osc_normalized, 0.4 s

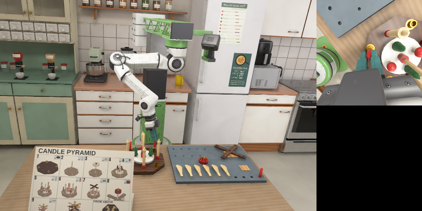R 575 -189 116, 14 22 -97, 84 -54 0, 12. Base. Camera 1811 -603 834, -88 30 -36, 30 95 6

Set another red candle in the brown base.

[-0.004, -0.003, -0.039, 0.000, 0.000, 0.000, 1.00, 0.000, 0.000, 0.000]
